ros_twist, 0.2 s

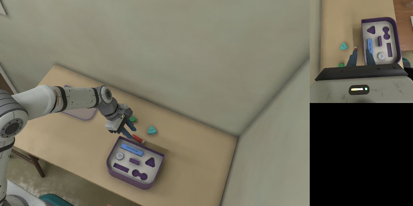R 544 -231 137, 5 -56 -83, -100 -10 0, 26. Base. Camera 138 -457 1140, 49 18 -85, 47 -88 9

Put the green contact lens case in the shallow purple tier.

twist: {linear: {x: 0.181, y: 0.131, z: -0.016}, angular: {x: -0.09, y: 0.00, z: -0.04}}
gripper: {position: 0.046}
cmd_vel: {linear: {x: 0.000, y: 0.000}, angular: {z: 0.00}}
